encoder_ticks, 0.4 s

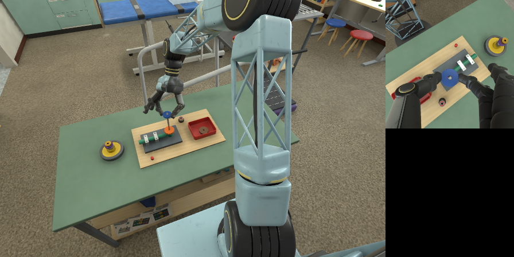R joints 20 36 26 99 4 68 -51, 646 73 991, -34 29 -89, 60 80 4, 34, tips 0 -30 176, 30 95 176, 0 27 178, -30 94 177. Torso joints 482. Base. Head -20 50. Camera 12 177 1629, 60 -22 -77, -34 -94 0
2275,2457,2347,3172,2093,2818,1463,34,0,-30,176,30,95,176,0,27,178,-30,94,177,482,0,0,2048,1820,2618

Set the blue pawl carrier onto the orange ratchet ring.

2259,2542,2327,3191,2069,2718,1453,19,0,-20,173,30,95,176,0,13,174,-30,94,177,482,0,0,2048,1821,2618
